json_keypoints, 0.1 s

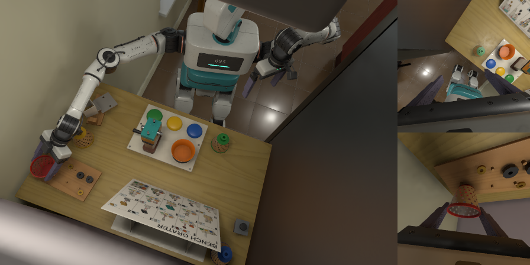R 660 -695 91, 48 -51 -71, 72 69 -1, 90. L 340 140 359, 0 0 -100, 50 -87 0, 128. Base. Camera 923 -182 1171, -41 10 -91, -5 99 13
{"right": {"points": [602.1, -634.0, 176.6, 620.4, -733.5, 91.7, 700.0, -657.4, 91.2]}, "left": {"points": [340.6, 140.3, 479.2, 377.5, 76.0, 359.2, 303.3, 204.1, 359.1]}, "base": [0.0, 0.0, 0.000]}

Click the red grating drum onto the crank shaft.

{"right": {"points": [602.0, -634.1, 182.6, 625.8, -728.4, 97.7, 694.6, -662.5, 97.2]}, "left": {"points": [340.8, 140.2, 479.1, 377.8, 76.0, 359.2, 303.6, 204.1, 359.0]}, "base": [0.1, 0.0, 0.000]}
